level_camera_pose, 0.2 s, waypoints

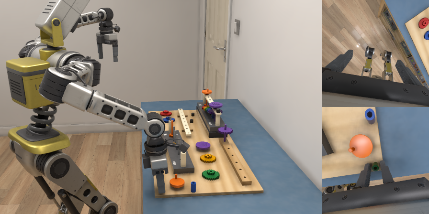R -7 580 914, 9 100 1, 12 0 -99, 26. L -267 320 1671, 0 100 0, 70 0 -71, 110. Base. Camera 610, 0 33 94, 100 1 0
R498645479509600501512500401026 L433580668500600500570500429110 B500500500

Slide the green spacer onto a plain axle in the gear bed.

R498645479509600501512500401000 B500501500
